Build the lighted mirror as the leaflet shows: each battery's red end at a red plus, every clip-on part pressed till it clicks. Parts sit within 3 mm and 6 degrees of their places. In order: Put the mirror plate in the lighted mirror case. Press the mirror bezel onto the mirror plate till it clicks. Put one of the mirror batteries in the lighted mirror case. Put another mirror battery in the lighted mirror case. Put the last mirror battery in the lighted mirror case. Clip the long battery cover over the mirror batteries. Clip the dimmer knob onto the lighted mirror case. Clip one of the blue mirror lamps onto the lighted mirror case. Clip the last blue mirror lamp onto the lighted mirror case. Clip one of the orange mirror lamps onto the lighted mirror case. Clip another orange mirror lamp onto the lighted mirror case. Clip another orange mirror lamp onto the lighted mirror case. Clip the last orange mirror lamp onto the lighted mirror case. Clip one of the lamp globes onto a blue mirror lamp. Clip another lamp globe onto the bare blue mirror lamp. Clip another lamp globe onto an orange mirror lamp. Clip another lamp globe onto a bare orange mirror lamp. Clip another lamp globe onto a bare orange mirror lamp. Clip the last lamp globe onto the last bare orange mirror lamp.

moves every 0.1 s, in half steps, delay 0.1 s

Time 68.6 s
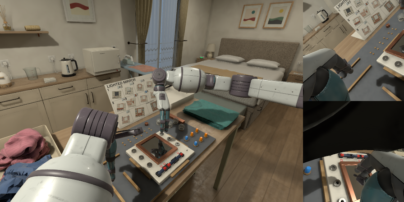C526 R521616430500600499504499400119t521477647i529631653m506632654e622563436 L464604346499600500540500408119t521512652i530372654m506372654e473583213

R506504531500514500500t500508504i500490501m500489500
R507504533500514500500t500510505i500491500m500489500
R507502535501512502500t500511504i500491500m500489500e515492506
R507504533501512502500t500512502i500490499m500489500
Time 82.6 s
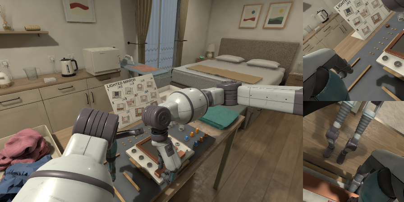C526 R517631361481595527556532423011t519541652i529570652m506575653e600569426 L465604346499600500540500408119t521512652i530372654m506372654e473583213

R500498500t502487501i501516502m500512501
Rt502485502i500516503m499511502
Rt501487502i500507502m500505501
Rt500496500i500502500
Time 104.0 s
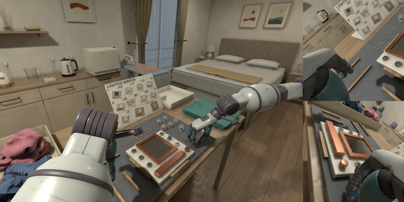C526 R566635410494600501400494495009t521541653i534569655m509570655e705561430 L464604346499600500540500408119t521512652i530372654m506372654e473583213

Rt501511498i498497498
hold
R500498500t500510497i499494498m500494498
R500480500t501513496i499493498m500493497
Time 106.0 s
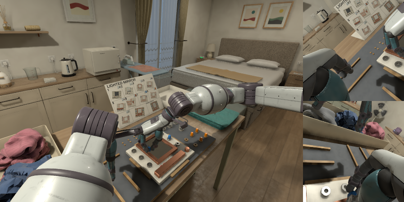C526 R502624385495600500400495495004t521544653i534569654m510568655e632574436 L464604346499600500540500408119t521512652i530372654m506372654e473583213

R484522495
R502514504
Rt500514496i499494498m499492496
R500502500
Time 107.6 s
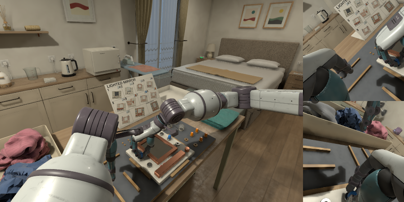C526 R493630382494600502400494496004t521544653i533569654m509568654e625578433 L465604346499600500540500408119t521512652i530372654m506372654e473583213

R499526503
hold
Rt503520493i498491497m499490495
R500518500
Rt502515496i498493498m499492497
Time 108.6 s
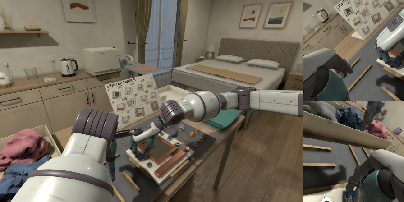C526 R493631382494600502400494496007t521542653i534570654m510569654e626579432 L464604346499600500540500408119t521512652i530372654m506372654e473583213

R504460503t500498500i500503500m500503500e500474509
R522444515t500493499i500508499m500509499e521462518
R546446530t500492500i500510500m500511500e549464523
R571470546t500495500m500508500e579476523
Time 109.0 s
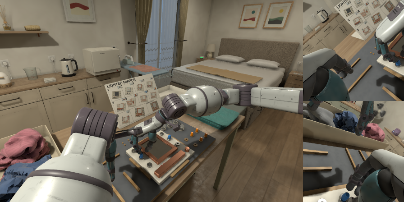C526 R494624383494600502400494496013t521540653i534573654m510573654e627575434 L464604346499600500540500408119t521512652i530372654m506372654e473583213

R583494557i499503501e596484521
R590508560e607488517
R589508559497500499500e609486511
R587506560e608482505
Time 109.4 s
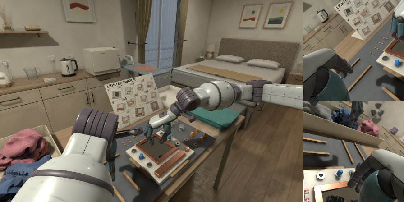C526 R513621395493600502400493496026t521535653i534580655m510581654e646571439 L464604346499600500540500408119t521512652i530372654m506372654e473583213

R589510559e606480502
R589510559e606478497
R590510560e604476494
R588506561e601472488
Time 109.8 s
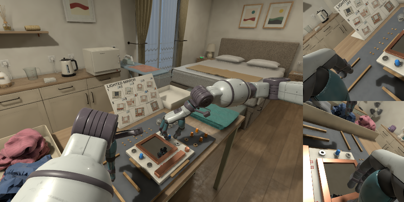C526 R532622407493600501400493496025t521535653i533580655m510581654e669567439 L464604346499600500540500408119t521512652i530372654m506372654e473583213

R589508559
R587506560
R589508559
R587508560
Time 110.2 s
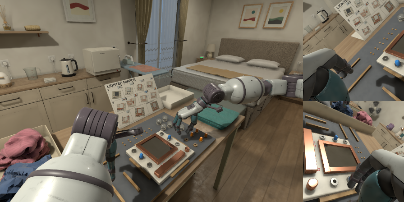C526 R551624420493600501400493496025t521535653i533580655m510581654e690562436 L464604346499600500540500408119t521512652i530372654m506372654e473583213

R581510556
R558522539
R528530519e520492491
R507524505
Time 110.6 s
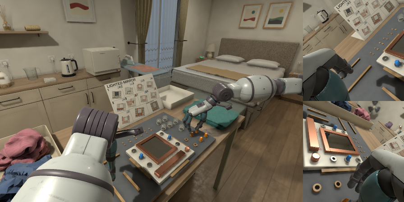C526 R565627429493600501400493496025t521535653i533580655m510581654e706557430 L465604346499600500540500408119t521512652i530372654m506372654e473583213

R499508503
hold
hold
R500512500t500501500i500498499m499499500
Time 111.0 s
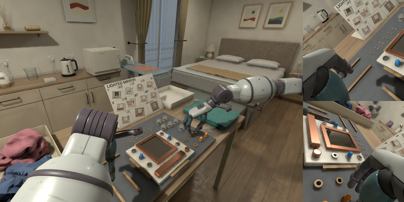C526 R566629430494600501400494496025t521535653i533580655m510581654e706557430 L464604346499600500540500408119t521512652i530372654m506372654e473583213

R500526500t500505500i500494499m499495500
R500534500i500495500
R500528500m500495500
R499518498499500498500t500503500i500496500m500495500
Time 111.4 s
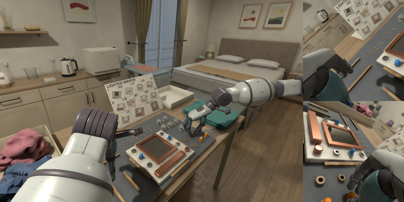C526 R566634430494600501400494496017t521539653i533575654m509576654e706558430 L464604346499600500540500408119t521512652i530372654m506372654e473583213

Rt500503500i500495500
R500500500t500503500i500495500m500495500
Rt500503500i500495500m500495500
Rt500504500i500495500m500495500
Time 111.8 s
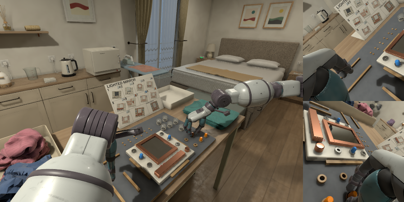C526 R566636430495600500400495496009t521542653i534571655m509571655e705559430 L464604346499600500540500408119t521512652i530372654m506372654e473583213

Rt500499500i500499500m500499500
Rt501505499i499498499m500498499
Rt501510497i499496498m500495497
R500498500t502516495i499493497m500493496
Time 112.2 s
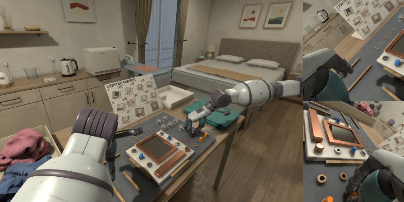C526 R566635430495600500400495496007t521542653i533569655m509570655e705559430 L464604346499600500540500408119t521512652i530372654m506372654e473583213

R499480498t501516495i499493497m499492496
R491464491t501514496m499493497
R463464466
R437476439
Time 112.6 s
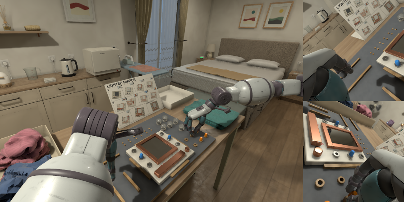C526 R565632429494600500400494496004t522544653i534568654m509570654e705558430 L464604346499600500540500408119t521512652i530372654m506372654e473583213

R420484425t501514495i498494498m500492496e424522528
R419484426e419522526
R424484427t501516495i498493498m500491496e418524522
R433484436t501514496e424522516
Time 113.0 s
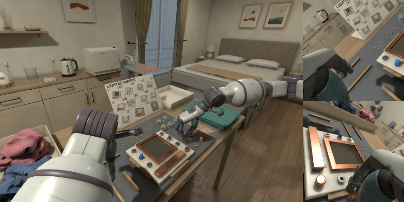C526 R548627414495600500400495496004t522544653i533568654m509570654e691563435 L464604346499600500540500408119t521512652i530372654m506372654e473583213

R459500458t501513496i499494498m499492497
R481512483
R497514495t501514495m499492496
R500504500499498503500t501513496
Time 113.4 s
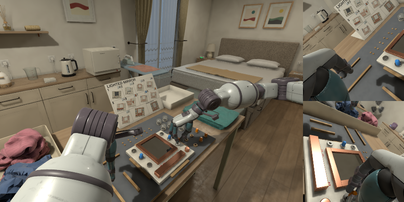C526 R540628406495600500400495497004t522544653i534567654m508570655e679566437 L464604346499600500540500408119t521512652i530372654m506372654e473583213

hold
R500500500m500493497
hold
hold
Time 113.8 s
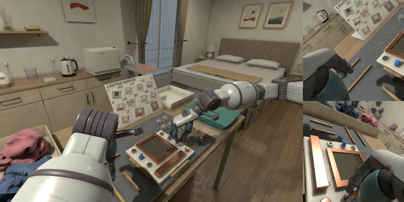C526 R540628406494600500400494496004t522544653i534567654m509570654e680567437 L464604346499600500540500408119t521512652i530372654m506372654e473583213

R499502498501500497500
R499504498
R497504499
R500506500
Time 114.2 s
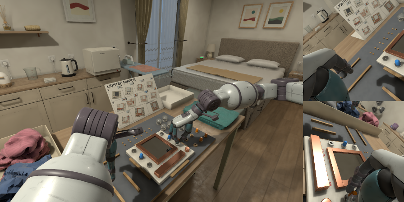C526 R540628406495600500400495496004t522544653i534567654m509570655e679567437 L464604346499600500540500408119t521512652i530372654m506372654e473583213

R500508500
R500510500
R500514500
R500520500t500515495i498494498m499492496
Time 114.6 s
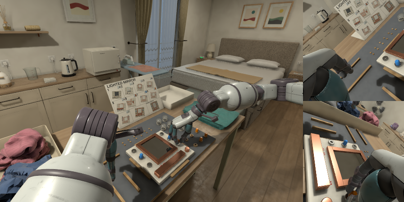C526 R540630406495600501400495496004t522544653i534567654m509570654e679568437 L464604346499600500540500408119t521512652i530372654m506372654e473583213

R500524500499500498500t501517494i498493497m499491495
R500528500t501519493i498492497m499490495
Rm500490496
R501518502t502519494i498491497
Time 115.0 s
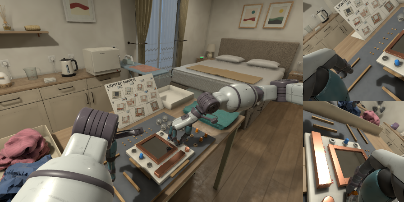C526 R540632406495600501400495496003t521544652i533567654m508569653e678569437 L465604346499600500540500408119t521512652i530372654m506372654e473583213

hold
hold
R500510500t501515495i499494497m499493497
R500502500500500500500t500505498i500498499m500498499
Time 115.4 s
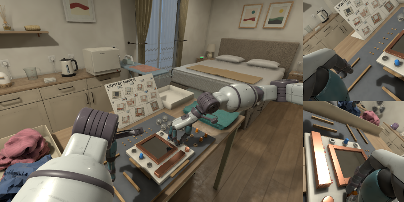C526 R540632406495600501400495496003t522544653i533566654m509569654e678569437 L465604346499600500540500408119t521512652i530372654m506372654e473583213

R500502500t500499500i500501500m500500499
R500498500m500501500
R500480500t500499500i499501500m500501500
R503460501i500501500m500501500
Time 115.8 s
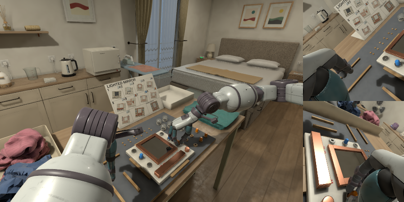C526 R540631406495600501400495496007t522542653i534568654m508571654e679569437 L464604346499600500540500408119t521512652i530372654m506372654e473583213

R515436506t500497500i500503500m500502500
R534434511t500493500i500509500m500507500e535456501
R560462522t500493500i500511500m500509500
R583502530
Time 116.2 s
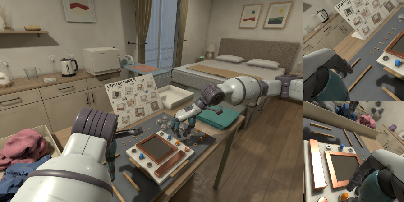C526 R544619408494600501400494496016t522538653i534574654m509575654e682563437 L464604346499600500540500408119t521512652i530372654m506372654e473583213

R594526535
R594528535t500500501
R593528533
R588528532
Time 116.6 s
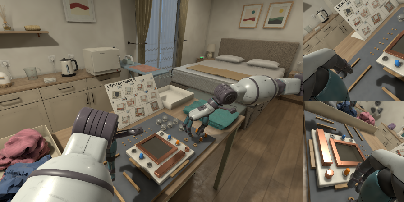C526 R564623415494600501400494496025t522535653i534580654m509581654e702558432 L465604346499600500540500408119t521512652i530372654m506372654e473583213

R564526525500500500500
R537526514
R515518506
hold
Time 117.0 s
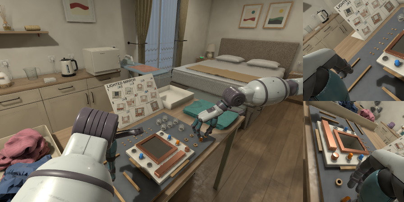C526 R576628419494600501400494495025t522535654i534580654m509581654e716554425 L465604346499600500540500408119t521512652i530372654m506372654e473583213

hold
R500500500
R502502499t500503500
R500512500t500506500i500496501m500496501
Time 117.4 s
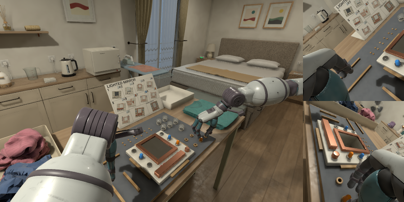C526 R576629419494600501400494496024t522535654i534580654m509581654e716554425 L464604346499600500540500408119t521512652i530372654m506372654e473583213

R498526501t500506500
R498532501t500506499i500495500m500496500
R500530500500502500500t500505500i500494500m500494500e495502503
R500518500t500505500i500493500
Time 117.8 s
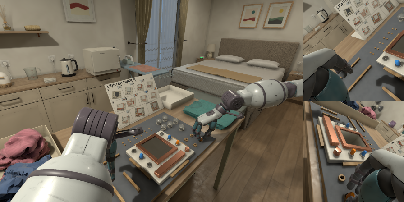C526 R576633419494600501400494495015t522542653i534576655m509577655e715556425 L464604346499600500540500408119t521512652i530372654m506372654e473583213

Ri500494500m500495500
Rt499500500i500495500m500494500
Rt500503499i499496499m500498499
Rt501509497i499495498m500497498
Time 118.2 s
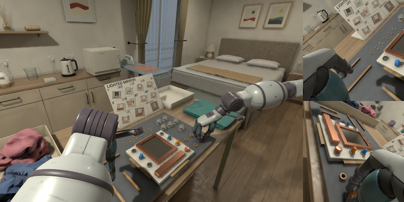C526 R576635419494600501400494496007t521543654i534570656m509571655e715555426 L464604346499600500540500408119t521512652i530372654m506372654e473583213

Rt501514496i499495498m500497498
Rt501512496i499495498m500496498
Ri499494498
R500496500t502513496i498493497m500494497
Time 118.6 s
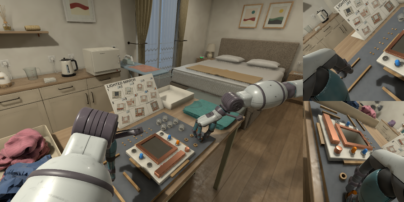C526 R576635419494600501400494496005t521545653i534570655m509572655e715555426 L464604346499600500540500408119t521512652i530372654m506372654e473583213

R497480499t502515495i498492497m500493497
R488464502i498492497
R452466508t502516495m499493497
R414478513
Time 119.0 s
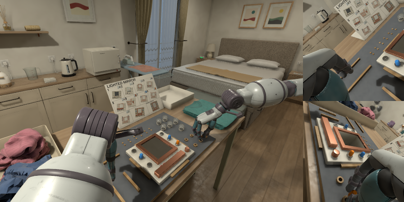C526 R574630419494600501400494496004t521546653i534569655m509571654e715555426 L464604346499600500540500408119t521512652i530372654m506372654e473583213

R392486515i498491497
R389486517i498492497
R390486516t502517494i498491496m500492496e396522534
R391484514t503519493i498489496m500491496e394516531
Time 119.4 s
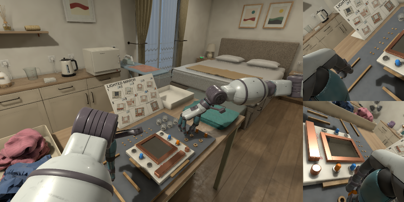C526 R552627423495600500400495496004t521546653i534570655m509571654e696561434 L464604346499600500540500408119t521512652i530372654m506372654e473583213

R391484514501500502500t503521493m499490496e395514525
R394486514
R401492515i497489496
R415502512m500489495
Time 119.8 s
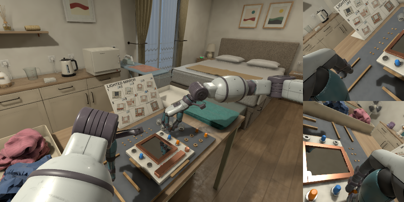C526 R529624426495600500400495496002t522548653i535568655m508572655e674564439 L464604346499600500540500408119t521512652i530372654m506372654e473583213

R449514507
R483520502
R501516502
Rt502514495i498493497m500492496
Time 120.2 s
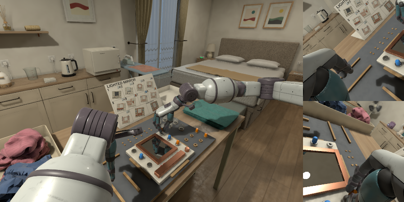C526 R520627427495600500400495496002t522547653i534568655m509571655e662567440 L464604346499600500540500408119t521512652i530372654m506372654e473583213

Rt502513495
hold
R502502499
R504502500
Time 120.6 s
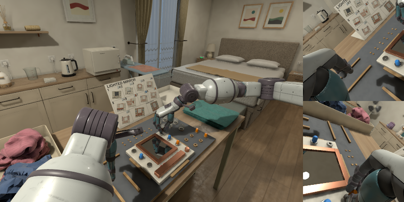C526 R520628427494600501400494496003t522547653i534568654m509571654e662568440 L464604346499600500540500408119t521512652i530372654m506372654e473583213

R506504499503498501500
R504506500
R502508499
R498508501
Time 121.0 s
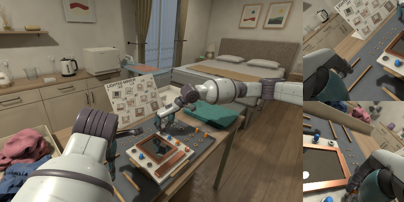C526 R521628427494600502400494495003t522547653i534568654m509571654e663568439 L464604346499600500540500408119t521512652i530372654m506372654e473583213

R498510501
R500514500
R502520499t502515495
R503524501t502517495i498492498m499491496e502504499
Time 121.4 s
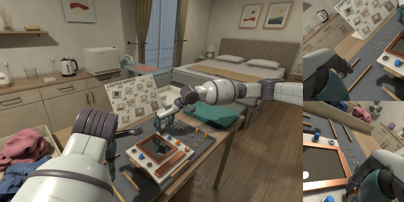C526 R521630427493600502400494495002t522547653i534568654m509571654e663569439 L464604346499600500540500408119t521512652i530372654m506372654e473583213

R503528501t502519494i497491497m499490496e499504498
R503526501t502519493i497490496m499489495
Rt502519493m500490496
hold
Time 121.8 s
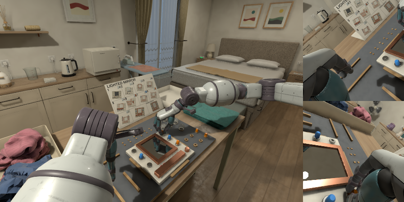C526 R521632427493600502400493495002t522548653i534568654m508571654e663569439 L465604346499600500540500408119t521512652i530372654m506372654e473583213

R501518502
R501516502t502519493
R500510500t501512496i498495498m500495498
R500502500500500500500t500498499i500505500m501503500
Rt500489500i500511500m501509500
R500498500t500487500i501512500m501509500
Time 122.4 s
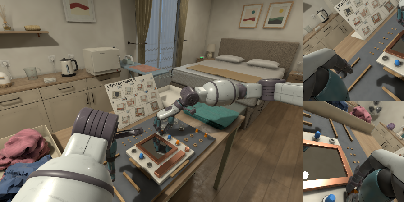C526 R521631427493600502400493495003t522547653i534570654m508572654e663569439 L464604346499600500540500408119t521512652i530372654m506372654e473583213

R499476498t499488501i500511500m501509501
R504452498t500495501i499504501m500504501
R523434504i499500500m500501500
R547436511t500501500m500499500
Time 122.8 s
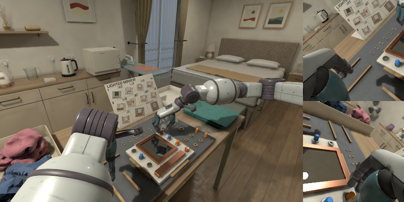C526 R521628427493600502400493495027t521535653i534582654m509582654e664567439 L464604346499600500540500408119t521512652i530372654m506372654e473583213

R577464520e576466497
R597500523497500499500m500499500
R607520526
R608522527
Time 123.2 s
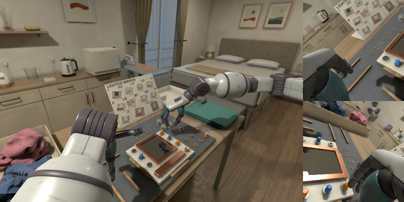C526 R535619430493600502400493495026t521535653i533581654m509581654e678561439 L464604346499600500540500408119t521512652i530372654m506372654e473583213

R607522526
R608524523
R606522524498500496500e591470466
R600520525
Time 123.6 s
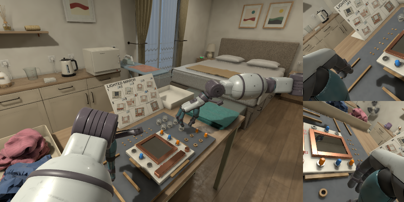C526 R555623435493600501400493496025t521535653i533581654m509581654e700558433 L464604346499600500540500408119t521512652i530372654m506372654e473583213

R577522520
R550526512
R521516505
R504506503
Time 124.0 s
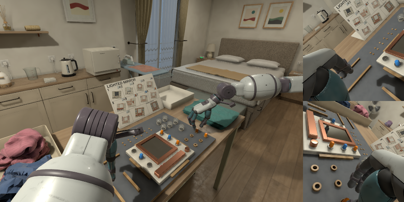C526 R575628439494600501400494496025t521535653i533581654m509581654e714554427 L465604346499600500540500408119t521512652i530372654m506372654e473583213

hold
hold
R500514500t500501500m500498500
R500526500t500504500i500496500m500495500
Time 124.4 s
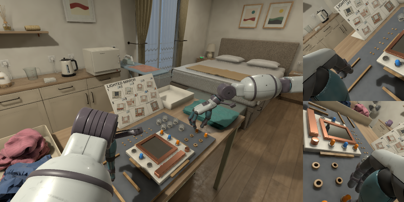C526 R576629439494600501400494495025t521535653i533581654m509581654e714554426 L464604346499600500540500408119t521512652i530372654m506372654e473583213

R500532500
R500528500500502500500t500504500i500496500m500495500
R499518498t500504500i500496500m500495500
Rt500504500i500496500m500495500
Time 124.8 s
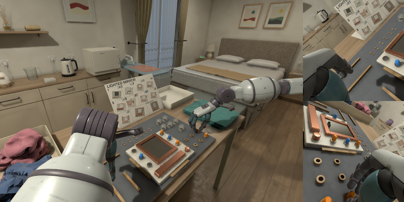C526 R576634440494600501400494496018t522539653i533578654m509577654e713555427 L464604346499600500540500408119t521512652i530372654m506372654e473583213

Rt500504500i500496500m500495500
Rt500504500i500496500m500495500
Rt500499500i500496500m500499500
Ri500496500
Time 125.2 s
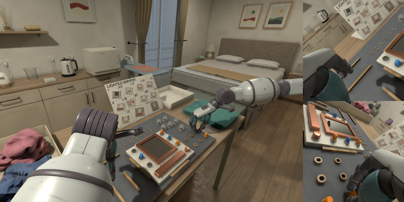C526 R576635439494600501400494496009t522542653i534573654m509571655e713556427 L464604346499600500540500408119t521512652i530372654m506372654e473583213

Ri500495500
Rt500507498i500499499m499496498
Rt500512497i499498499m499494498
Rt501512497
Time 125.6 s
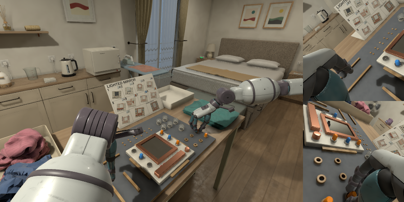C526 R576635439494600501400494496008t522541653i534569655m509571655e713556427 L464604346499600500540500408119t521512652i530372654m506372654e473583213

R500498500t501512497i499496498m500494498
R500478500t501513496i499493497m500492496
R496456497t501513496
R478442480500498500500
